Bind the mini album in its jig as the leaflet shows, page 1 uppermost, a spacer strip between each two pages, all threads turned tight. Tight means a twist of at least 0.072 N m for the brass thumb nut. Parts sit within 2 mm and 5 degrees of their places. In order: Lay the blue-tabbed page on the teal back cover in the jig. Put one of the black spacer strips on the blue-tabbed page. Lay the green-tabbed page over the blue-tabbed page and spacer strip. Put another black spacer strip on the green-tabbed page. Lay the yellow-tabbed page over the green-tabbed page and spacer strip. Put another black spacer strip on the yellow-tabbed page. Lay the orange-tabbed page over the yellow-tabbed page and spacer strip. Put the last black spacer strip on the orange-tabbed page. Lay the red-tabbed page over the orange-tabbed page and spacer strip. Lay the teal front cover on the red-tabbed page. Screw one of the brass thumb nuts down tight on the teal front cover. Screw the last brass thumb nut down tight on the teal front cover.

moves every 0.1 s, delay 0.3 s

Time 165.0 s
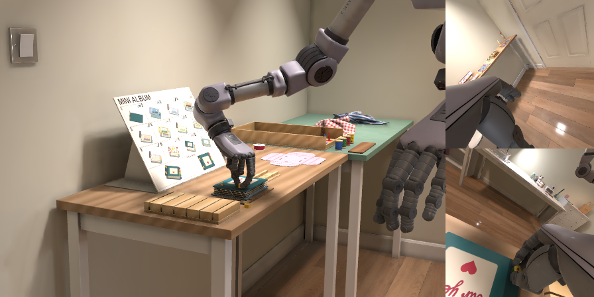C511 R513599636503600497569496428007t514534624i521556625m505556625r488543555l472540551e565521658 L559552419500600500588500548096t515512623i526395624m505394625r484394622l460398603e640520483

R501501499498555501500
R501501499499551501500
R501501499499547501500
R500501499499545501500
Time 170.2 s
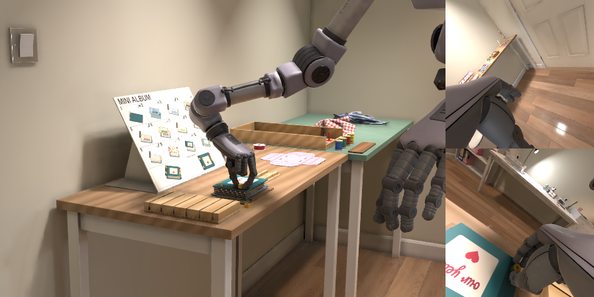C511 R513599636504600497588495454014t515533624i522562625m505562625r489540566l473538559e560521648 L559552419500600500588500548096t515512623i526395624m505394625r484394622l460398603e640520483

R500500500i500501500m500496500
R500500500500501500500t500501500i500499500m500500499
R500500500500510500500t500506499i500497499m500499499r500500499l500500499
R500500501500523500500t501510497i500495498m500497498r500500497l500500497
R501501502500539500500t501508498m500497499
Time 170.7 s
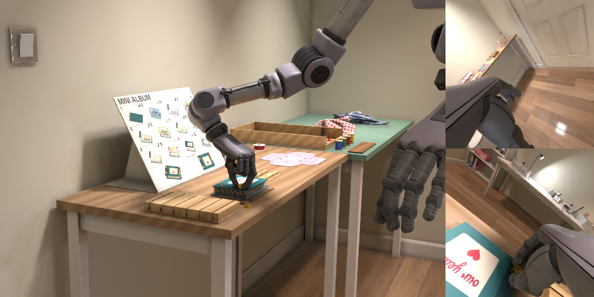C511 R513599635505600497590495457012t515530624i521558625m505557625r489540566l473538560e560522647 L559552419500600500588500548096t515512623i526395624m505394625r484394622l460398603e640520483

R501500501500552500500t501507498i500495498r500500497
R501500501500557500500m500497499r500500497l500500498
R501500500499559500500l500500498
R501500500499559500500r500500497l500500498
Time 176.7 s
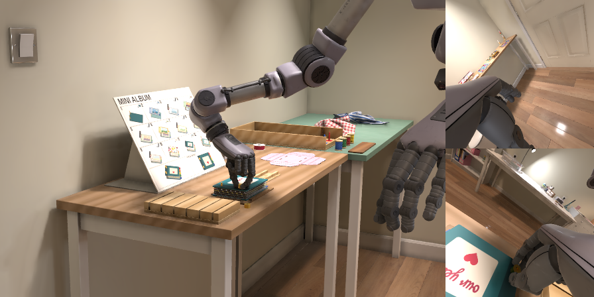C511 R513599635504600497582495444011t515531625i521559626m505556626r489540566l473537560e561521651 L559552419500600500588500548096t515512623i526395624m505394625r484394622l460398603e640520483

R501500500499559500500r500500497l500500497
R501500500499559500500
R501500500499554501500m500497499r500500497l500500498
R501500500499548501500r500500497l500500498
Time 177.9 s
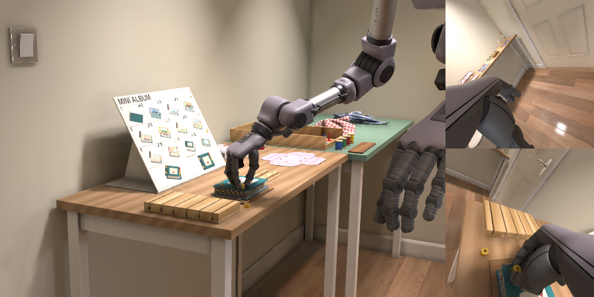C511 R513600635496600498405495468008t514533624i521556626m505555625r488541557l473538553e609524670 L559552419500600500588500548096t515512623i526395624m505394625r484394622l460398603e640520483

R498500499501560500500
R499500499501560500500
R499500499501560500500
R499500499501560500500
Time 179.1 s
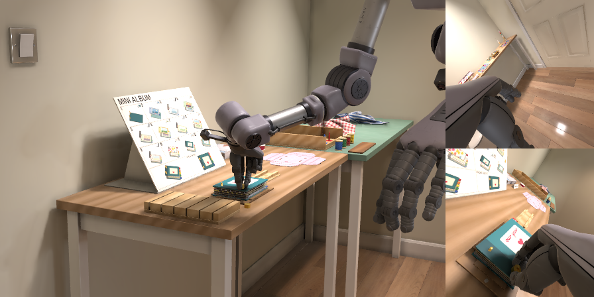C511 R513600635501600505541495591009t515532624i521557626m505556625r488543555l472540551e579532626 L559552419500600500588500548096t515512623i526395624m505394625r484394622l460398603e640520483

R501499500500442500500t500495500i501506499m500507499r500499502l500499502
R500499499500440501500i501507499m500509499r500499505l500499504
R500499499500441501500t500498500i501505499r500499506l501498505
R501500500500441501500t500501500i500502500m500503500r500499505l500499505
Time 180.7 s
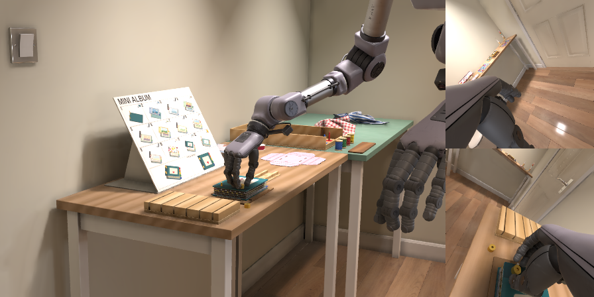C511 R513599635495600498429495430021t515529624i522565625m505565625r489540566l473538559e601518679 L559552419500600500588500548096t515512623i526395624m505394625r484394622l460398603e640520483

R498498500499440499500
R499498499499440498500i500499500m500499500
R499499499500440498500t501502500
R499500498500441498500t501506499i500497499m500497499r500500498l500500498
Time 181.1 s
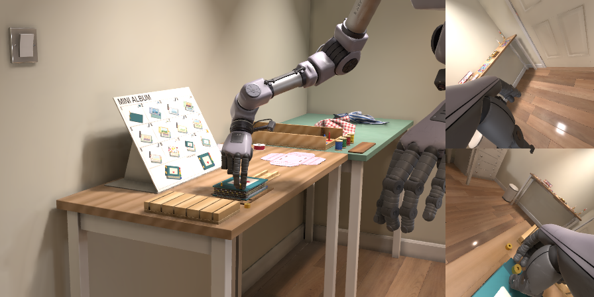C511 R513599636498600496493496400021t515529624i522565625m505565625r489540566l473538559e583515679 L559552419500600500588500548096t515512623i526395624m505394625r484394622l460398603e640520483

R500500499501453498500t500501500i500498500m500497500r500500501l500500501
R500500498501466498500t500503500i500496500m500495500r500500501l500500501
R501500500501481498500r500500501l500500501
R501499499t500503501i500496500m500495500
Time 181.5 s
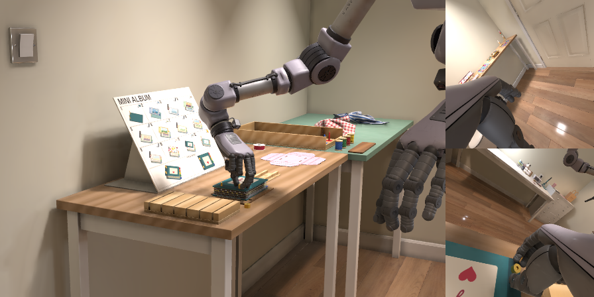C511 R513600636502600496572496430018t515531624i522564625m505564625r489540566l473538559e565521657 L559552419500600500588500548096t515512623i526395624m505394625r484394622l460398603e640520483

Rt500498500i500495500m500495500
Rt500498500m500495500
R500500500501501499500t500501500i500499500m500499500
R500500500500510500500t500508499i500499499m500499499r500500499
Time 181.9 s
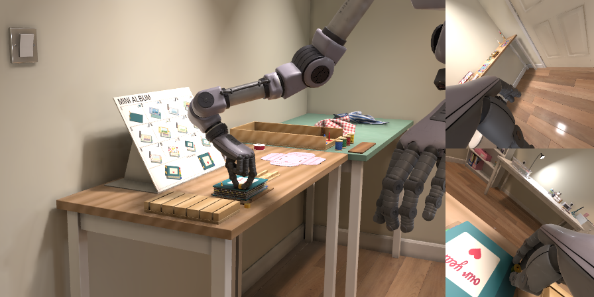C511 R513600636504600497590495457012t515533624i522560625m505559625r489540566l473538560e560521647 L559552419500600500588500548096t515512623i526395624m505394625r484394622l460398603e640520483

R500500501500522500500t501513497i500498499m500498498r500500497l500500498
R501501502500538500500t501513496i500496498m500496497
R501501500500552500500t502511497i500494498m500494497r500500497l500500497
R502500500499558500500m500495498r500500497
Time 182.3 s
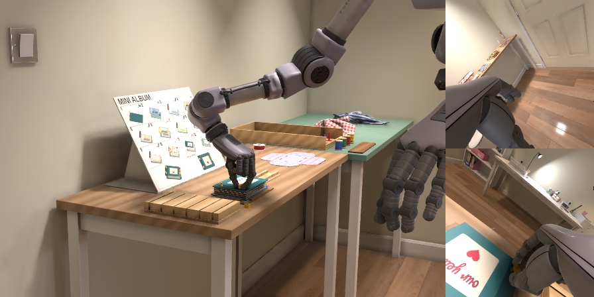C511 R513599635504600497588495452011t515532625i521559626m505556626r489540566l473538559e560521648 L559552419500600500588500548096t515512623i526395624m505394625r484394622l460398603e640520483

R502500500499559500500t502509498i499493498l500500498
R502500499499559500500r500500497l500500498
R502500499499559501500
R501501499499553501500t503510497m500497499r500501497l500500498
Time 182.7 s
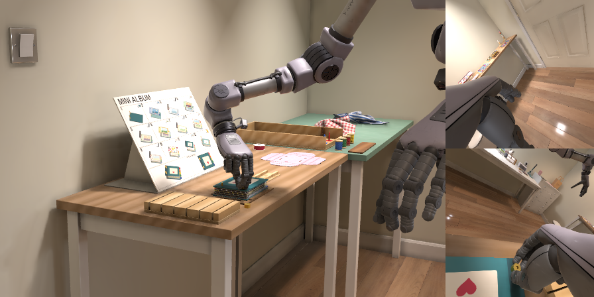C511 R513600636502600496538496408007t514535624i522559625m505555624r489540562l473538557e572519668 L559552419500600500588500548096t515512623i526395624m505394625r484394622l460398603e640520483

R501501499498548501500
R501500499499545501500r500501498l500501498
R501500498499543501500
R500500497500543502500r500501498l500501498
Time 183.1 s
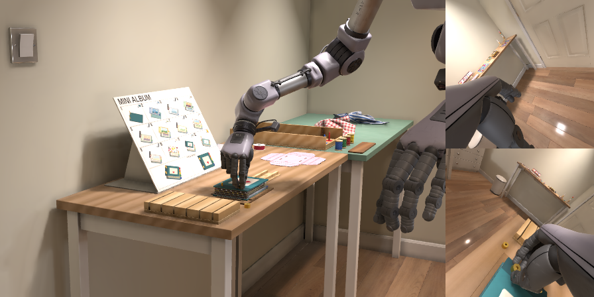C511 R513600636499600497458497409007t514535624i521559625m505555625r489541559l473538554e590515682 L559552419500600500588500548096t515512623i526395624m505394625r484394622l460398603e640520483

R500500498500544502500
R500500498500546501500
R499500498500548501500r500501500l500501499
R498500498501552501500
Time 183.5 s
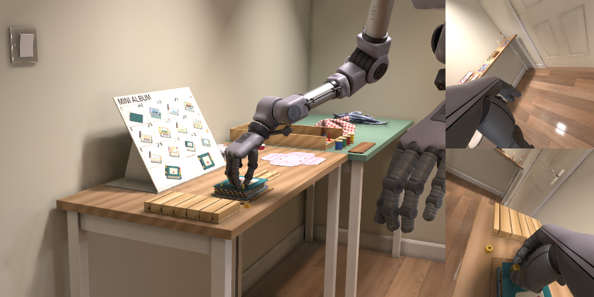C511 R513600636496600497412496452008t515535624i522559625m505555625r488542557l473539552e606522674 L559552419500600500588500548096t515512623i526395624m505394625r484394622l460398603e640520483

R498500498501557500500
R498500498501560500500
R498500499501561500500
R498500499501559500500
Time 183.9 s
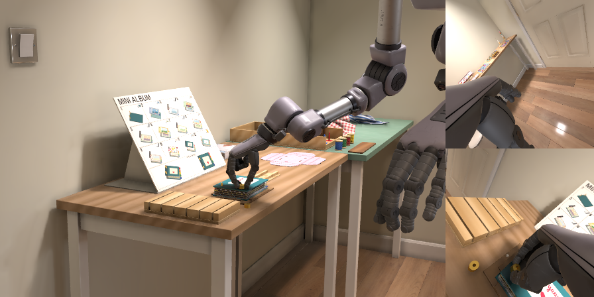C511 R513600635495600500402496520007t515534624i521559625m505555625r488543556l472539551e613529657 L559552419500600500588500548096t515512623i526395624m505394625r484394622l460398603e640520483

R498500499501560500500
R498500500501561500500
R498500500501560499500t503509497m500498499l500501500
R498500501501550499500t501504499i500498499m500499499
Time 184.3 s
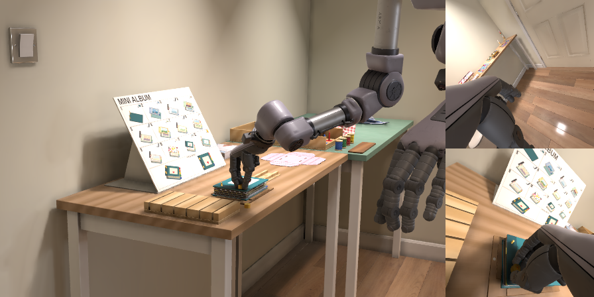C511 R513600635498600503451496587008t514534624i521559625m505555625r488543556l472540551e603535637 L559552419500600500588500548096t515512623i526395624m505394625r484394622l460398603e640520483

R499499501501535499500t500499500i500501500m500500499l500499500
R499498501501512499500m500500499l500499500
R499498500501488499500i500501500m500501500
R500499499500466499500t501500500i500502500
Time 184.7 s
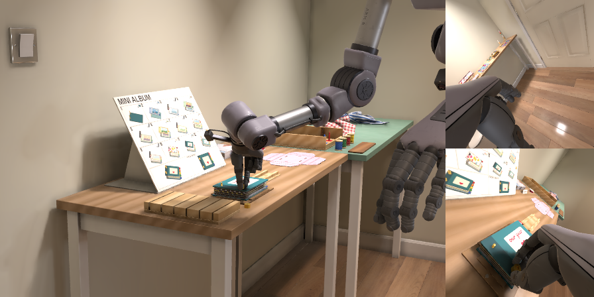C511 R513600635501600504531496595008t514534624i521558625m505556625r488543556l472540551e582533627 L559552419500600500588500548096t515512623i526395624m505394625r484394622l460398603e640520483

R500499500500450500500t500498500i500503500m500502500
R500499500500442501500t500495500i501506500m500507500r500499502l500500502
R501499499500441501500t501495500i500504500m500509500r500499505l500499504
R501500499500441500500t501497500m500507500r500499505l501498505
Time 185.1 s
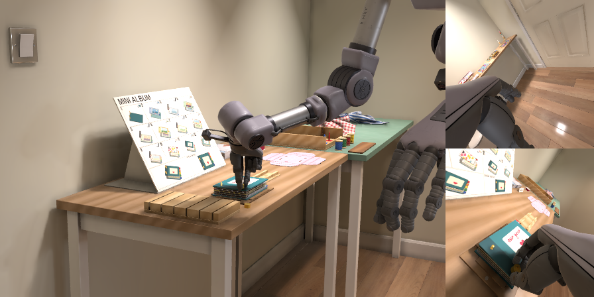C511 R513599635501600505521495598011t514533624i522560625m505557625r488543556l472539551e584533627 L559552419500600500588500548096t515512623i526395624m505394625r484394622l460398603e640520483

R501500500500441501500t501500500m500502500r500499505l500498505
R501500501499441501500r500499505l500499505
R502500501499442500500r500499504
R501499501499444500500r500499503
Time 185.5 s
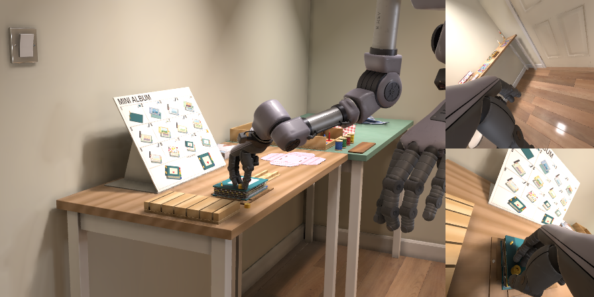C511 R513599635498600504439495579022t515528625i522565625m505566625r488542560l473538554e605535639 L559552419500600500588500548096t515512623i526395624m505394625r484394622l460398603e640520483

R500499501499448501500
R500499501498451501500
R500500501498456500500
R500500501499457499500
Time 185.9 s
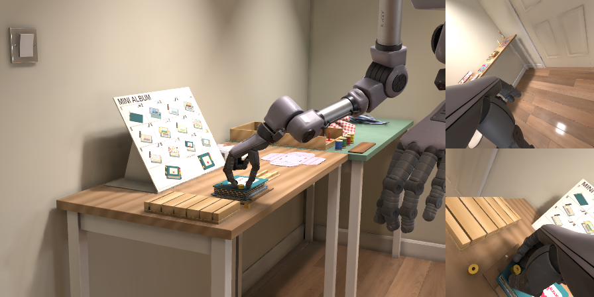C511 R513599635496600501400496506021t515529624i522565625m505565625r489541565l473537559e613529660 L559552419500600500588500548096t515512623i526395624m505394625r484394622l460398603e640520483

R500500501500457499500
R500500501499457499500
R500500501499455498500
R499499500499451498500
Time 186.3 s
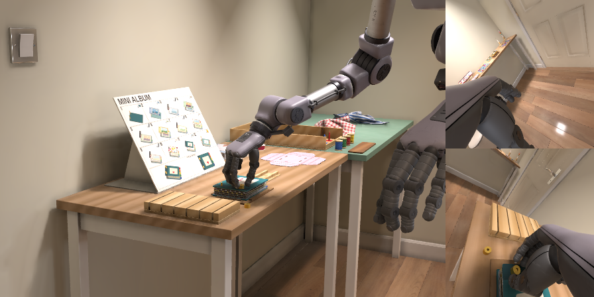C511 R513599635495600498419495442021t515529624i522565625m505565625r489540566l473537559e605520676 L559552419500600500588500548096t515512623i526395624m505394625r484394622l460398603e640520483

R499498500499445498500
R498498500499440499500
R499498499499441498500t500502500i500499500
R499499499500440498500
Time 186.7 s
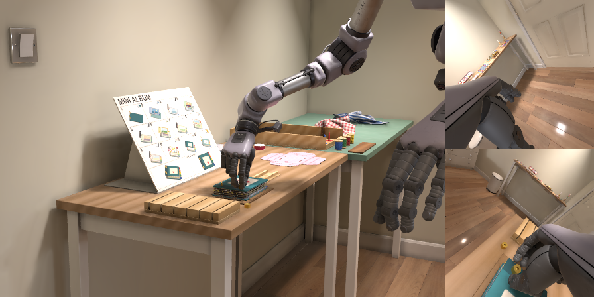C511 R513599636498600497472496404021t515529624i522565625m505565625r489540566l473537559e588515682 L559552419500600500588500548096t515512623i526395624m505394625r484394622l460398603e640520483

R499500498500441498500t501507498i500497499m500498499r500500499l500500499
R500500498500452498500t500502500i500498500m500498501r500500501l500501500
R501500498501466498500t500504500i500496500m500496500
R501500500502481498500t500497501m500497501r500500501l500500501
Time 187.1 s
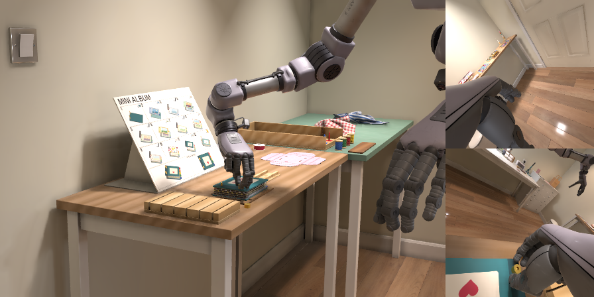C511 R513599636501600496555496417020t515530624i522564625m505565625r489540566l473537559e569520664 L559552419500600500588500548096t515512623i526395624m505394625r484394622l460398603e640520483

Rt500497500i500496500m500495500
Ri500496500m500495500
R500500499500500499500i500495500m500495500
Ri500497500m500495500
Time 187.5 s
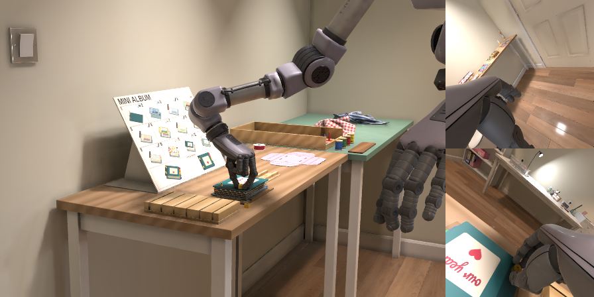C511 R513600636504600497590495456013t515533624i522561625m505562625r489540566l473538559e560522647 L559552419500600500588500548096t515512623i526395624m505394625r484394622l460398603e640520483

Ri500501500m500495500
Rt500501500i500498499m500499499
Rt500506499i500495499m500498498r500500498l500500498
R500500501500508500500t500510498i499493498m500496497r500500497
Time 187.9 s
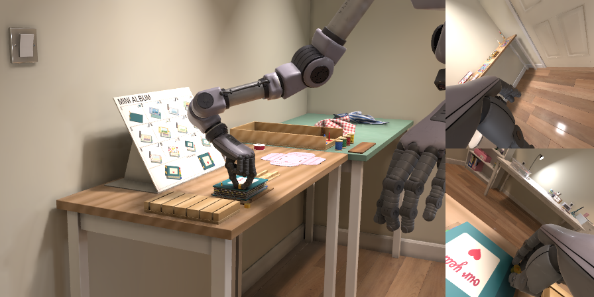C511 R513600635505600497590494457012t516531624i521558626m505557626r489540566l473538560e560521646 L559552419500600500588500548096t515512623i526395624m505394625r484394622l460398603e640520483

R500500501500520500500t500507498i500494498m500496498l500500497
R500500501500535500500t501508498i499493498m500495498r500500497
R501500501500549501500t502508498r500500497l500500498
R501500501500558501500l500500498
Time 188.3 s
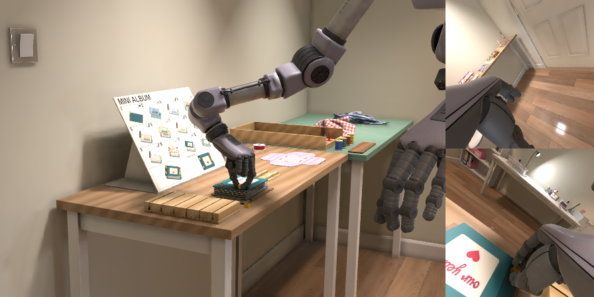C511 R513600635505600497586495450009t515532624i521557626m505556625r489540564l473538558e560521648 L559552419500600500588500548096t515512623i526395624m505394625r484394622l460398603e640520483

R501500501499559500500r500500497l500500498
R501500500498560500500l500500498
R501500500499559500500
R501500500499555501500t502509498r500501497l500501498
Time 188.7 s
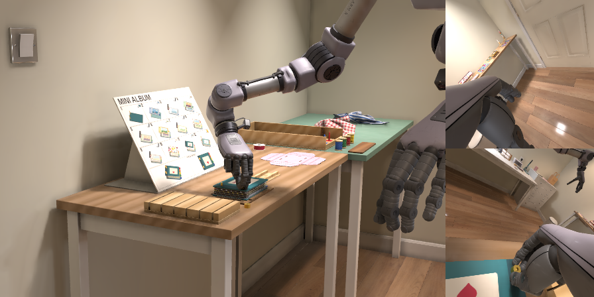C511 R513600635501600497533496406009t515533624i521557626m505555625r489540561l473538556e571519666 L559552419500600500588500548096t515512623i526395624m505394625r484394622l460398603e640520483

R501500500499549501500
R501500500499546501500
R501500499500544501500r500501499l500501498
R501500499500543501500
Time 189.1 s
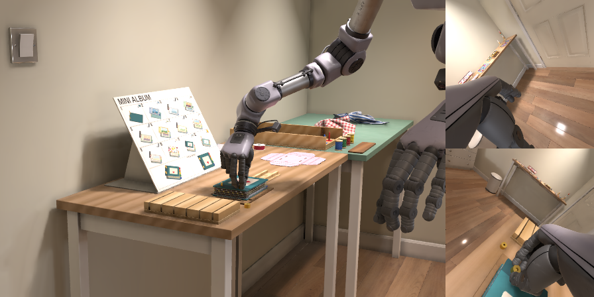C511 R513600635498600496453496412009t515532624i521557626m505555625r488541558l473538553e589515681 L559552419500600500588500548096t515512623i526395624m505394625r484394622l460398603e640520483

R501500499500543501500
R500500499500545501500
R500500499501548501500
R500500499501551501500
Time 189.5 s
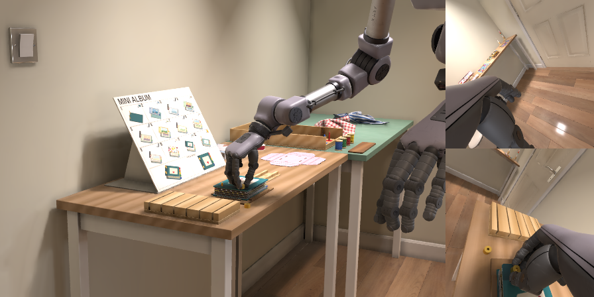C511 R513600635496600497410496456009t515532624i521557626m505555625r488542556l472539551e606521675 L559552419500600500588500548096t515512623i526395624m505394625r484394622l460398603e640520483

R499500499501556501500
R499500499501559500500
R499500499501560500500
R499500499501561500500
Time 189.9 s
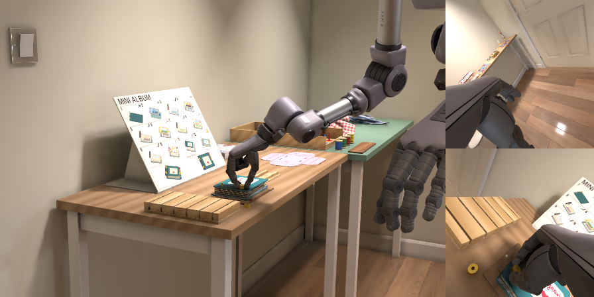C511 R513600635495600500404495526009t515532624i521557626m505555625r488542556l472539551e613529658 L559552419500600500588500548096t515512623i526395624m505394625r484394622l460398603e640520483

R499500499501560500500
R499500499501560499500
R499500499501561499500m500497499r500501499l500501500
R499500500501552499500t501504499i500497499m500498499
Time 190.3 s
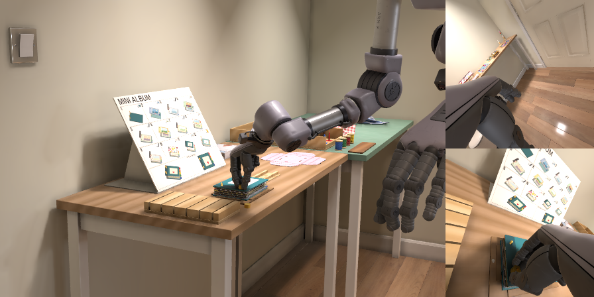C511 R513600635497600503457496590008t515532624i521556626m505555625r488542556l472539551e603535638 L559552419500600500588500548096t515512623i526395624m505394625r484394622l460398603e640520483

R499499499500539499500t500499500i500501500m500499500r500499500l500499500
R500498499500517499500m500500499r500499501l500499500
R500498499500493499500t500498500i500501500
R500499499500470499500i500501500m500500499
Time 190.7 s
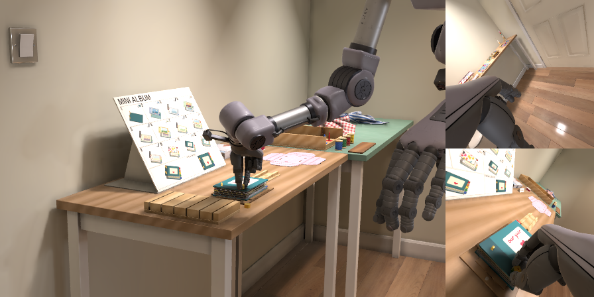C511 R513600636501600505535495594009t515533624i521556626m505556626r488543556l472540551e582533627 L559552419500600500588500548096t515512623i526395624m505394625r484394622l460398603e640520483

R500498499500452500500t500498500i500502500m500500499
R501498499500442500500t500495500i501506499m500505499r500500501l500500501
R501499499500440501500t500496500i501508499m500508499r500499505l500499504
R501500500500442501500t500498500i501506499m500507500r500498506l500499505
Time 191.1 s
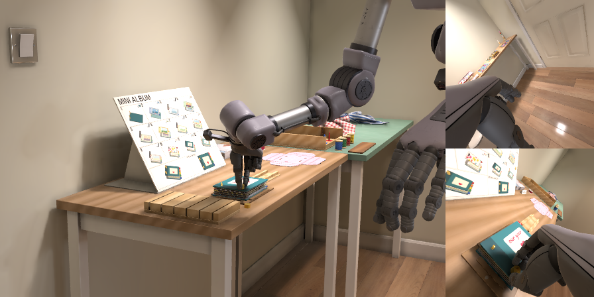C511 R512599635501600505515495599013t515531624i521559626m505558625r488542557l473539551e583533627 L559552419500600500588500548096t515512623i526395624m505394625r484394622l460398603e640520483

R501500500500440501500t500501500i500502500m500503501r500498506l500499505
R501500500500441501500r500499505l500500505
R501499501499439501500r500500503l500500503
R502499502499443501500l500500502
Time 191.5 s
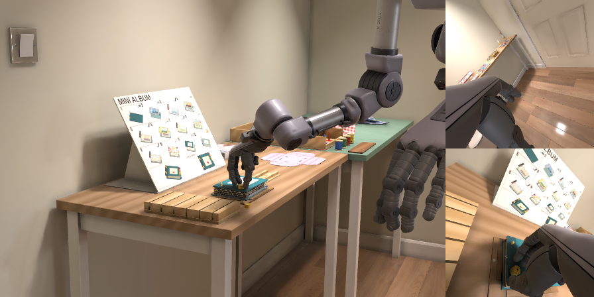C511 R513599635498600504435496576023t515527624i522566625m505565625r489540562l473538555e604535638 L559552419500600500588500548096t515512623i526395624m505394625r484394622l460398603e640520483

R501499502499447501500
R500500501499451500500r500500501
R499499501499453500500
R500499501499456500500
